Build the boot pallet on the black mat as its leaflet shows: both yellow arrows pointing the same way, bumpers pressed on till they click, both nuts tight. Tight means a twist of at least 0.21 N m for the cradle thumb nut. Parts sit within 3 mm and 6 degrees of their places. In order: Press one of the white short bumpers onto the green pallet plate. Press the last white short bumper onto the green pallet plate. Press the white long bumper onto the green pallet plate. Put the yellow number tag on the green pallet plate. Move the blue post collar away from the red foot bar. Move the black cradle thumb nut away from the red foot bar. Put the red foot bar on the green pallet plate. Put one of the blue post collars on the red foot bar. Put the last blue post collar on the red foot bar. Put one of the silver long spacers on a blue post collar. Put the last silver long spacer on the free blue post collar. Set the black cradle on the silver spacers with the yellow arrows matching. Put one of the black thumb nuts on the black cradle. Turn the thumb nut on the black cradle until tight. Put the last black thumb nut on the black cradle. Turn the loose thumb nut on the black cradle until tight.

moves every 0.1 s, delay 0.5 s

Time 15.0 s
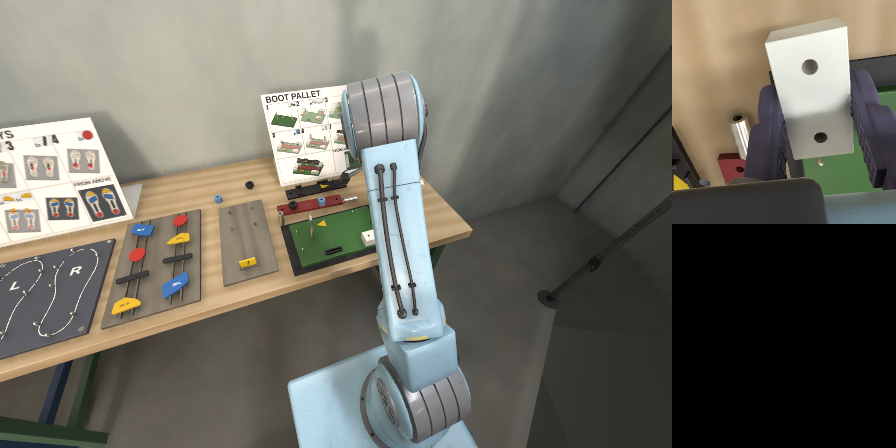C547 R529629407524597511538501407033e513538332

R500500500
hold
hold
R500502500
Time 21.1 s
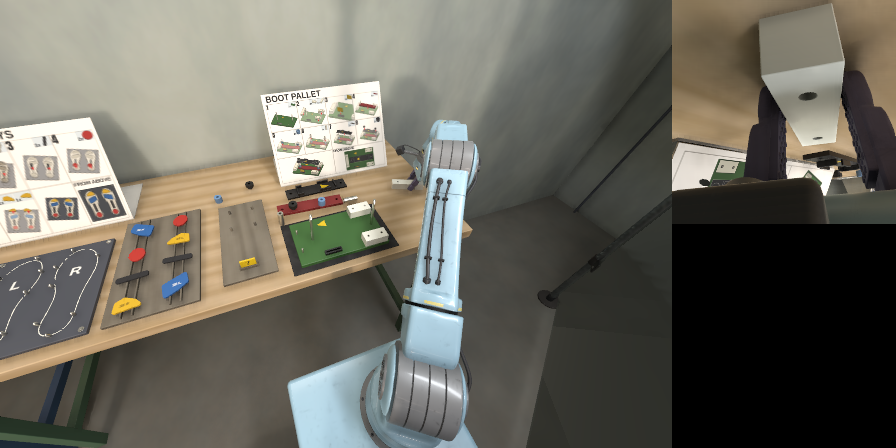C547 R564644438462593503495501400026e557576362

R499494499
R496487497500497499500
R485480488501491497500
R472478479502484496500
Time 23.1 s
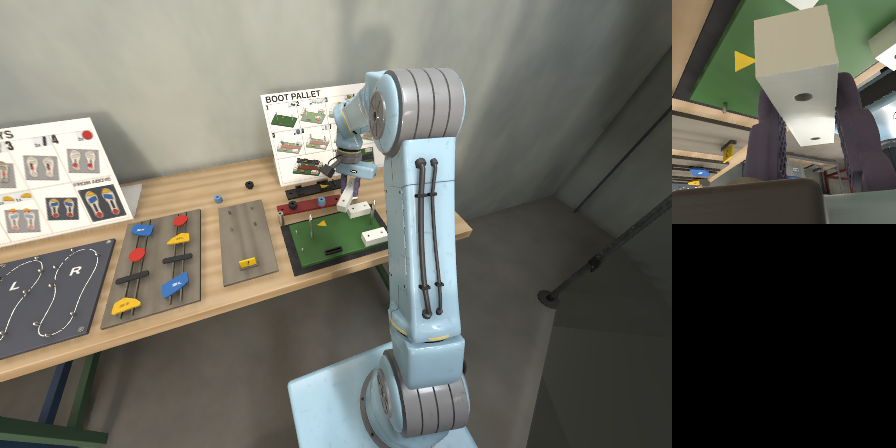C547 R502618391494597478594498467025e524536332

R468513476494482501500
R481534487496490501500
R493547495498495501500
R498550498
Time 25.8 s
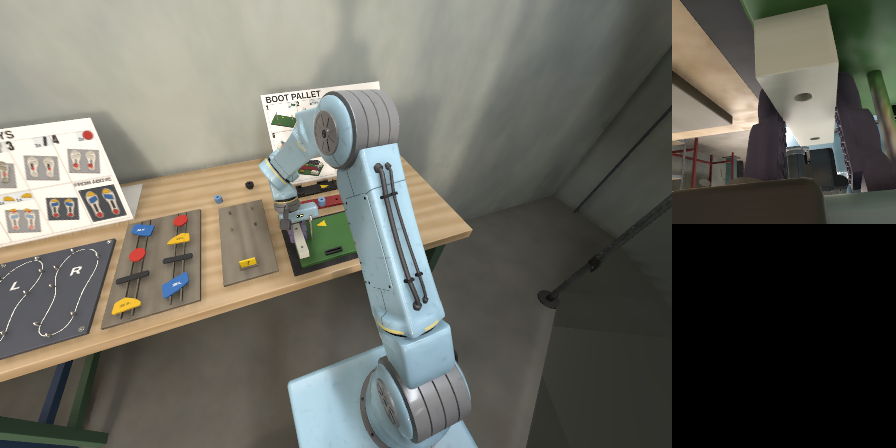C547 R469641366511593465594501533025e506543336

hold
hold
R501498501
R500497501
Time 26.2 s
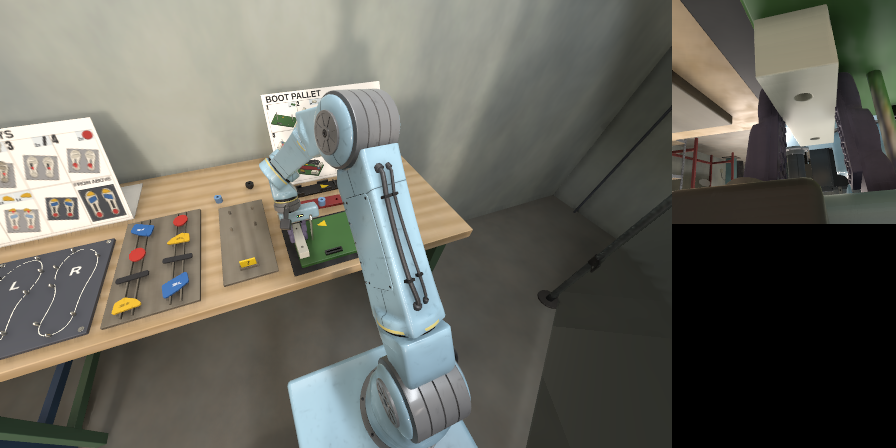C547 R470641366511593465594501533025e507543336

R499493500
R498482498501502499500
R495473496503506498497
R489468491506517495500
R483471486509527493497
R480484482511533493500
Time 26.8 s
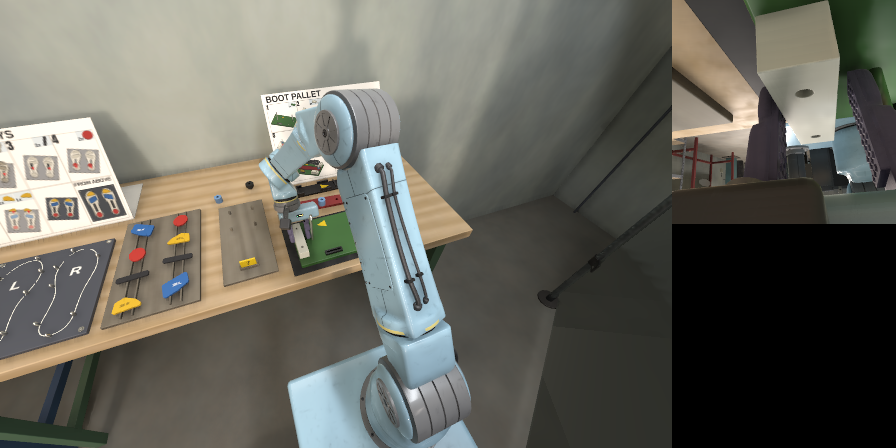C547 R469640366511593465594501533034e507543336

R479498481512535494500
R478505482511536494500
R478506482511537495500
R479506482511537497495
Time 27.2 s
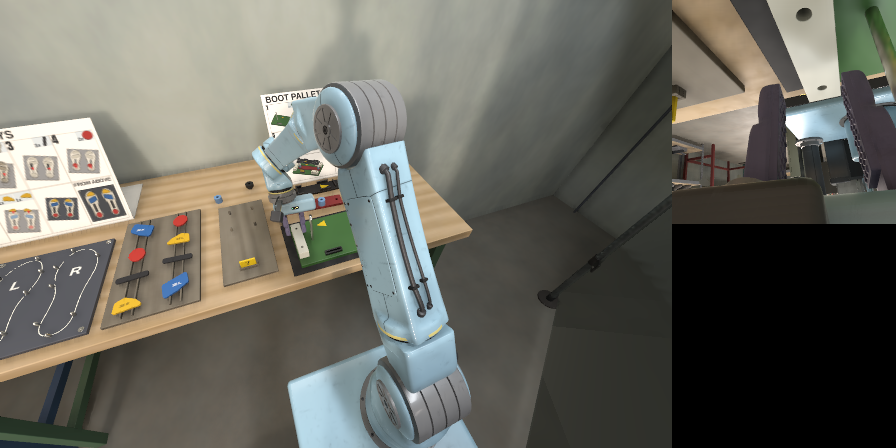C547 R467630364510594468598496521031e506537329

R479507482510538498500
R479507482510537499500
R480507483509536500500
R484505486507529501500
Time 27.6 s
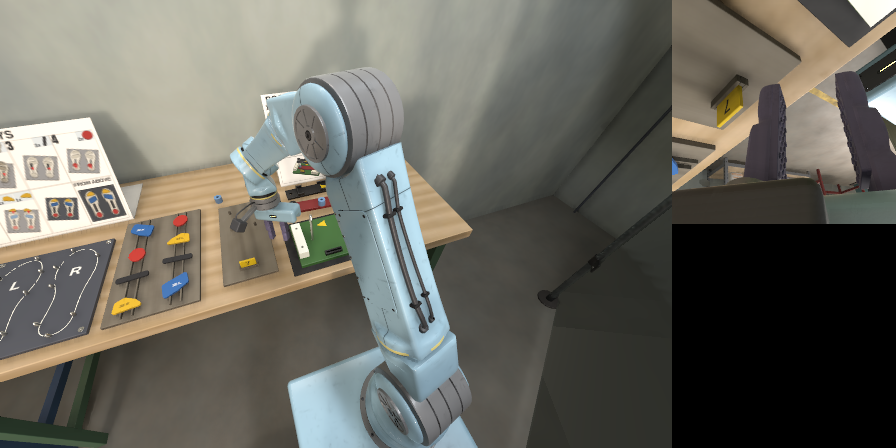C547 R458627356506598480594487468028e502532317

R489504491505521501500
R494502495503511501500
R498500498
hold
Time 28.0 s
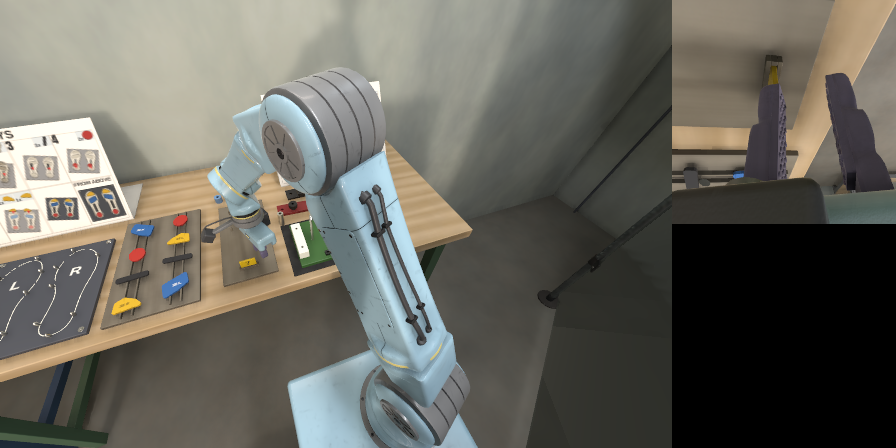C547 R449630348502600493562493422023e495530307

hold
R498502504
R496504508
R495507509
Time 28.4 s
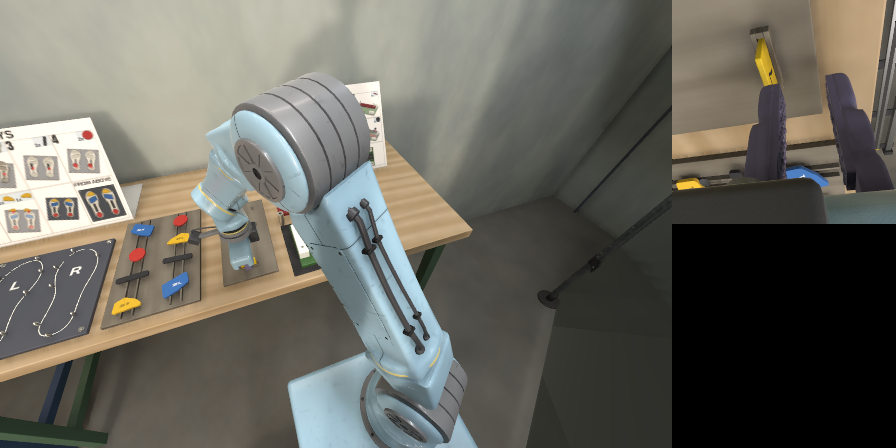C547 R443632344500600500534500406023e492530302

R495509508
R497513504
R499516501
R501512499
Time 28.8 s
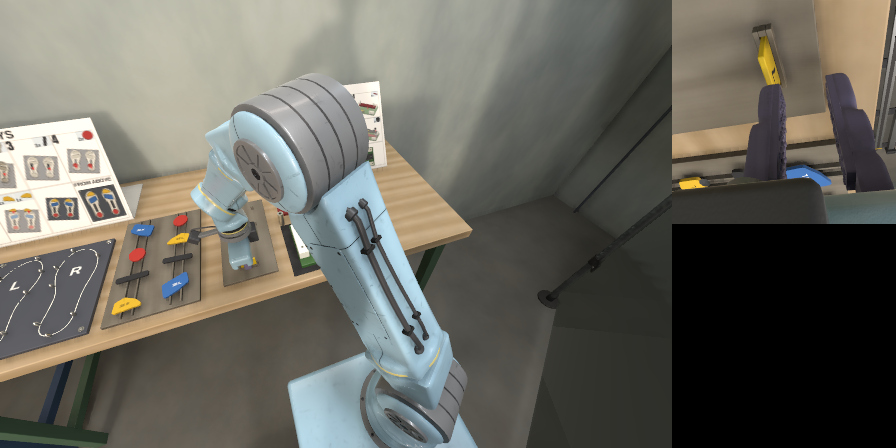C547 R443632345499600500534500406023e492530302

R501508499e500502505
hold
R500501499
hold
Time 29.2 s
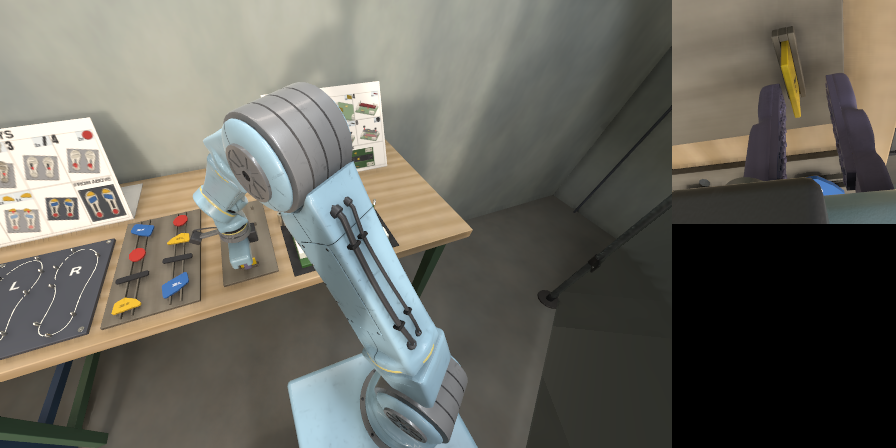C547 R441637347500600500534500406023e488533305

R500500500500499500477
hold
hold
hold
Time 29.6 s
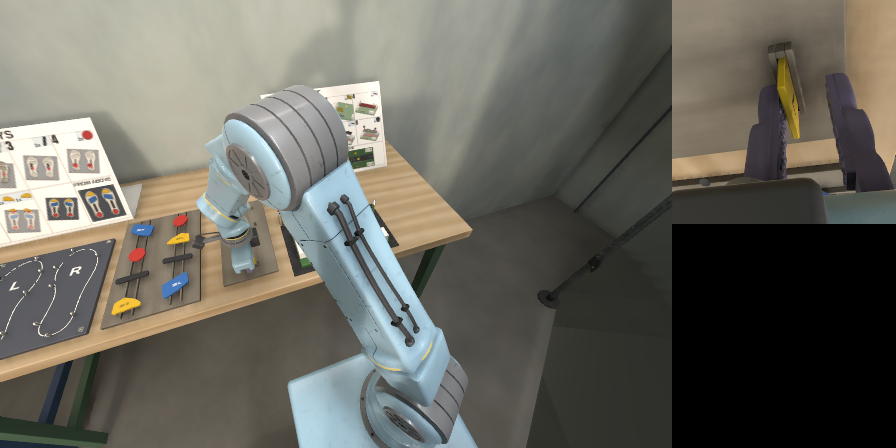C547 R442640347499600500534500406023e487534307

hold
hold
hold
hold
